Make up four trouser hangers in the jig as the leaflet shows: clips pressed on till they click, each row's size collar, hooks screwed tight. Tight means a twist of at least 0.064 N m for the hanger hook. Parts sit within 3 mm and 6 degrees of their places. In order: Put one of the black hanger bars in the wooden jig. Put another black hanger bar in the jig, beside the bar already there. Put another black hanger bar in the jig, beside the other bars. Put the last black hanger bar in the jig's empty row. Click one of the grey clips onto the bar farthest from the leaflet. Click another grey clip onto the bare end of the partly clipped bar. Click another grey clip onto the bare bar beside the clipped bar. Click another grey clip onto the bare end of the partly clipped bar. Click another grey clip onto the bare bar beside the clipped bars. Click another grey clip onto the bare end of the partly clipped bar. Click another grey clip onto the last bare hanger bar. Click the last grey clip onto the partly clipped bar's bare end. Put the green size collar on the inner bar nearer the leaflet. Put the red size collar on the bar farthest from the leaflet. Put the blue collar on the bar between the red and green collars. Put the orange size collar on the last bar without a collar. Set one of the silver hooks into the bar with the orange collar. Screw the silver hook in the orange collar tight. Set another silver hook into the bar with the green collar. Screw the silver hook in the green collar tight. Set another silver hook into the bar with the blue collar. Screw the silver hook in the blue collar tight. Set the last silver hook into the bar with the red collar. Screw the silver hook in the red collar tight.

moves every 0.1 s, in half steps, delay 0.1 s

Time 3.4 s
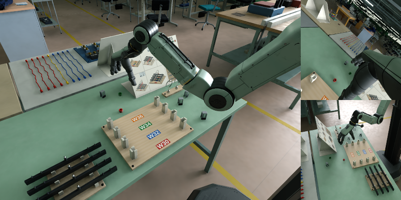C539 R472614430500600500426500567115t519487648i527625649m505626650r484626645e565599379

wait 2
Ri501500500m501500500r500488501
Ri502500500m502500500r500451492
Ri503500500m502500500r502430465
Rm502500500r503439437
Rr504471444
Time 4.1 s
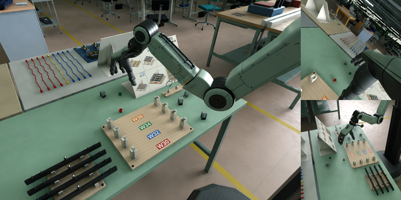C539 R472614430500600500426500567115t519487648i530625649m507626650r483564625e565599379

hold
Rr500500491
hold
B500500499
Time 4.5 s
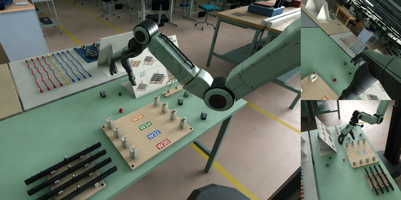C539 R472614430500600500426500567115t519487647i530625649m508626650r487549581e565599379

B500500495
B500500489
B500500484
B500500479
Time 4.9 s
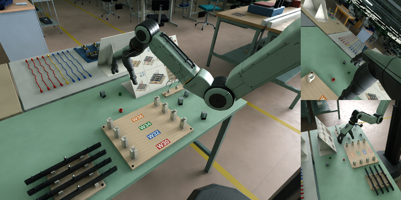C539 R475614434500600500428500569115t519487647i530625649m508626650r487549580e566599381

R502500502 B500500474
B500500470
B500500465
B500500461
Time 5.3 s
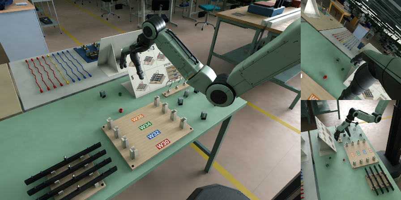C539 R483614446500600500433500574115t519487647i530625649m508626650r487549580e569599385

B500500457
B500500453
R502500502 B500500449
B500500446
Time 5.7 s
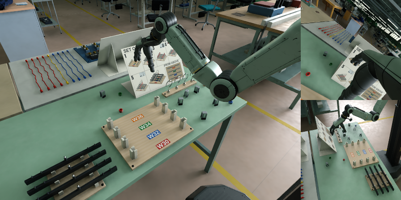C539 R499614465500600500444500583115t519487647i530625649m508626650r487549580e575599393

B500500443
B500500440
B500500438
B500500435
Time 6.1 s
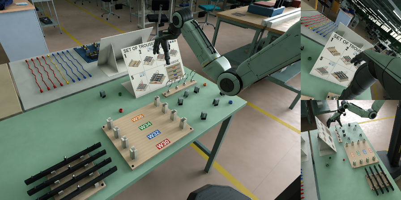C539 R523614487500600500460500592115t519487647i530625649m508626650r487549580e585599401

B500500433
B500500433
B500500432
B500500431
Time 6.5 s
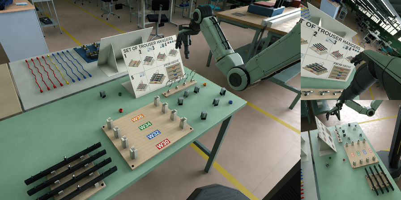C539 R555614505500600500480500598115t519487647i530625649m508626650r487549580e598599409

B500500430
B500500431
B500500432
B500500433
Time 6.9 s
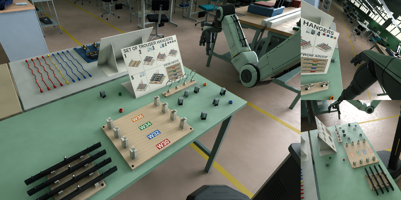C539 R592614517500600500501500600115t519487647i530625649m508626650r487549580e613599414

B500500434
B500500435
B500500437
B500500440
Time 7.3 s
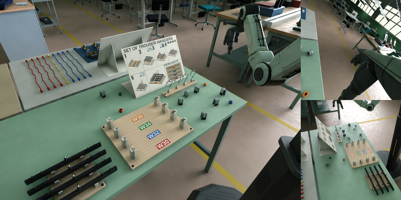C539 R628614521500600500521500598115t519487647i530625649m508626650r487549580e628599415

B500500443
B500500446
B500500449
B500500453
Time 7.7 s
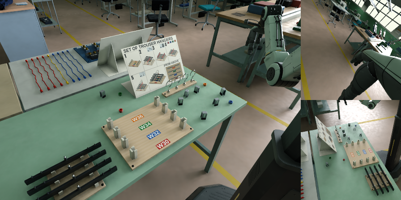C539 R662614517500600500540500592115t519487647i530625649m508626650r487549580e644599413

B500500456
B500500460
R498500500 B500500465
B500500470
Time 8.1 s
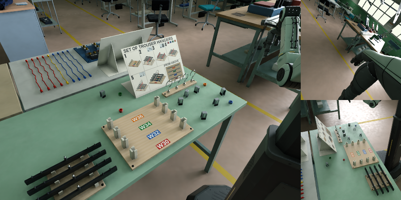C539 R682614512500600500550500587115t519487647i530625649m508626650r487549580e651599412

B500500475
B500500479
B500500484
R498498502 B500500490
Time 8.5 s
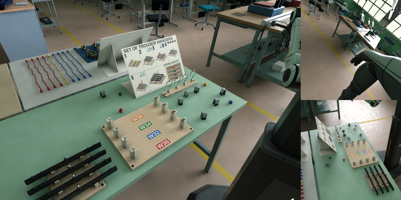C539 R694614508500600500556500583115t519487647i530625649m508626650r487549580e656599409

B500500495
B498500498
B492500500
B483500500
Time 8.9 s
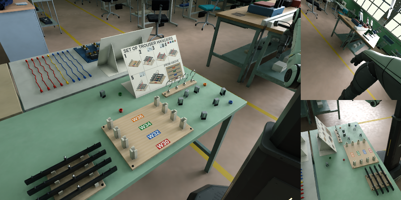C539 R696614507500600500558500582115t519487647i530625649m508626650r487549580e657599409

B475500500
B467500499
B460500499
B453500499
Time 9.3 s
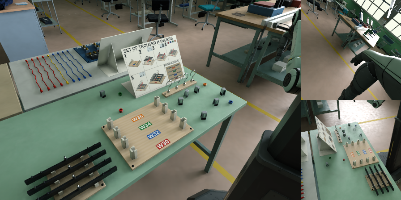C539 R688614494500600500558500582115t519487647i530625649m508626650r487549580e649599396

R498500498 B448500499
B444500499
B442500498
B440500498
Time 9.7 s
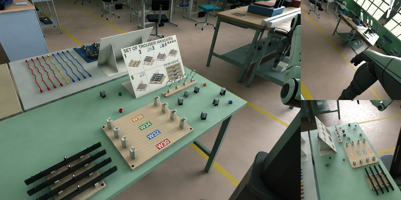C539 R676614477500600500558500582115t519487647i530625649m508626650r487549580e639599382

B439500498
B440500498
B443500498
B447500499
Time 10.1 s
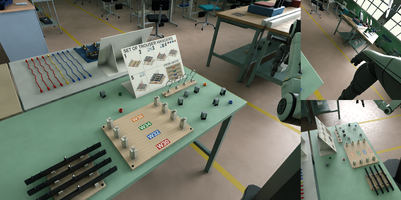C539 R661614455500600500558500581115t519487647i530625649m508626650r487549580e623599359

B452500499
B458500499
B464500499
B471500499
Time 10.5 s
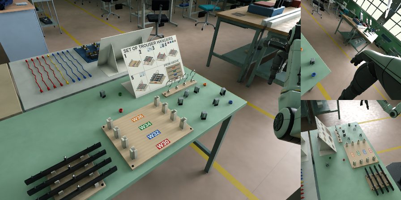C539 R650614438500600500559500581115t519487647i530625649m508626650r487549580e611599342

B480500499
B489500500
B496500502
B500500507
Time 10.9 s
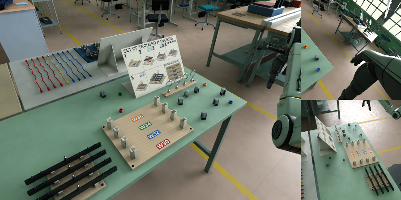C539 R645614431500600500559500581115t519487647i530625649m508626650r487549580e605599334

B501500516
B501500527
R496498500 B500500536
B500500543
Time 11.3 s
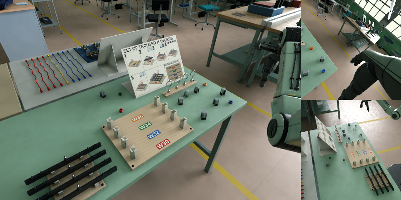C539 R636614436500600500554500584115t519487647i530625649m508626650r487549580e603599335

B500500549
R498500500 B500500555
R498500500 B500500559
B500500562
